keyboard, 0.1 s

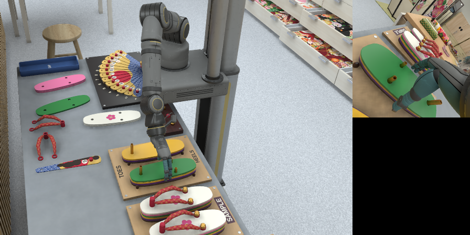R 2 949 993, -1 100 -1, 33 -1 -94, 81, tips 12 -11 103, 18 89 104, 3 89 106. Base. Camera 984, 3 60 80, 100 -5 0

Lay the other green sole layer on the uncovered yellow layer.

> r5
